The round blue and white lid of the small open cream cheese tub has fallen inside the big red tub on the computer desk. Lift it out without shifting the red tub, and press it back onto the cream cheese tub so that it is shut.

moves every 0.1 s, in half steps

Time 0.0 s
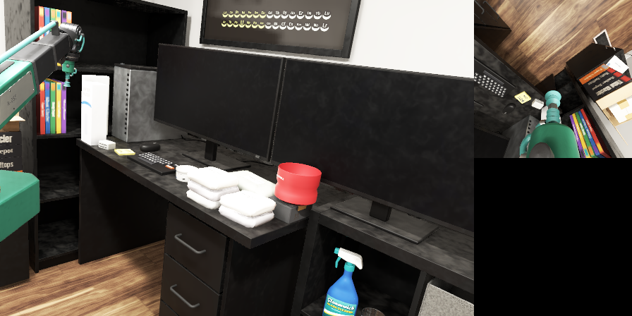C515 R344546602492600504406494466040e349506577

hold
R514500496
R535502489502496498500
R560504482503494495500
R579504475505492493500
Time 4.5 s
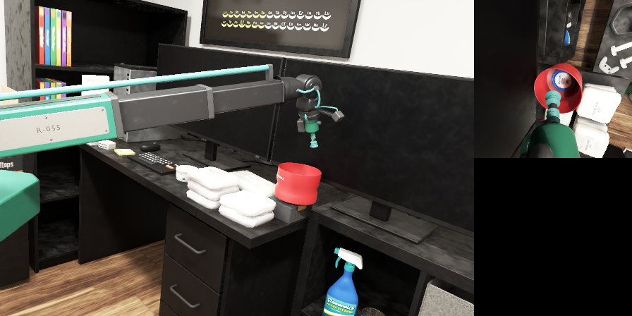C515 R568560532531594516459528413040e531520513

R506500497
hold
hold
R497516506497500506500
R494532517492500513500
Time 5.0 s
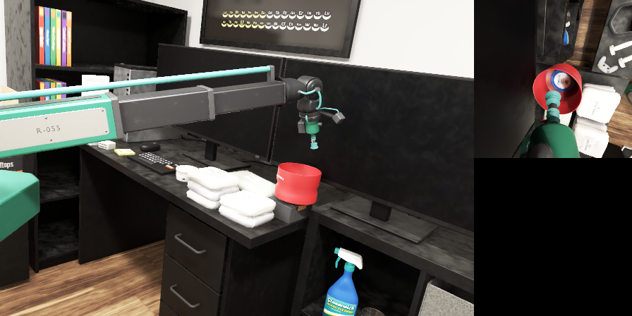C515 R568563533528595514459526413040e532521514

R492550527489500520500
R488562532487500526500
R487574536486500528500
R485584536486500528500
R490588528489500522500
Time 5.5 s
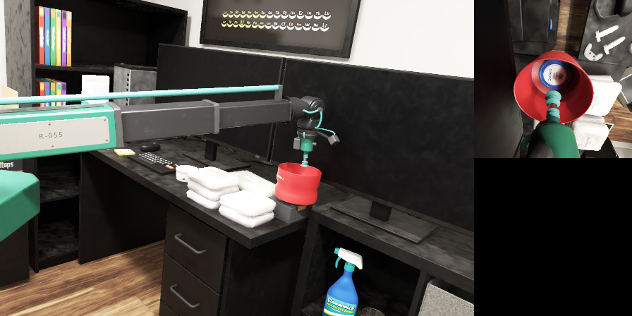C515 R565582542505600503455504411040e540534527

R494590517492500515460
R495588509
R498582502
R500570500
R500556500
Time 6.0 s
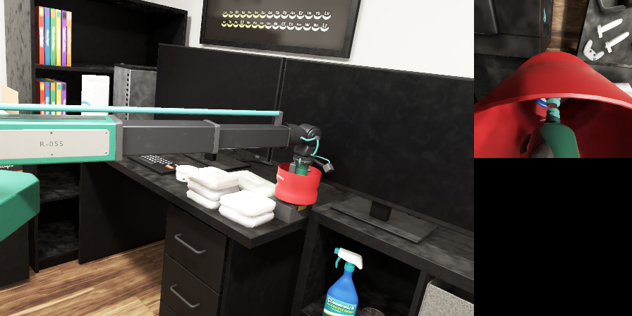C515 R564604543500600500455500411000e543555531

R500540500
R500528500
R500514500
hold
hold
R500492498
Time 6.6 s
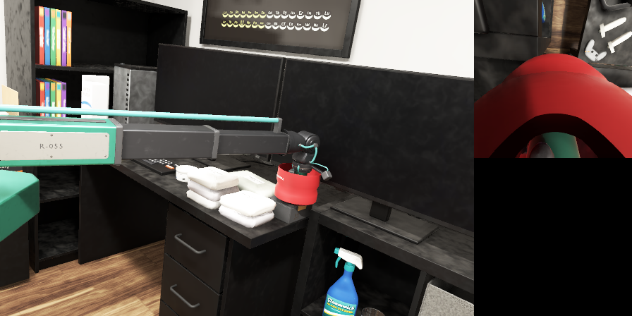C515 R564609543500600500455500411000e543560531

R500476500
R500452500
R500434500
R502420500
R500414500
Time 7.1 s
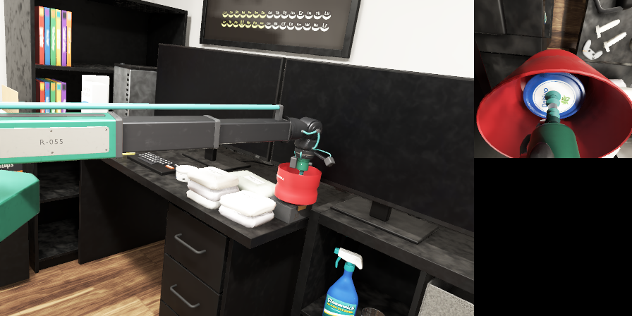C515 R564595543500600500455500411000e543548531

R500412500
R500414500
R500424500
R500444500
R500472500
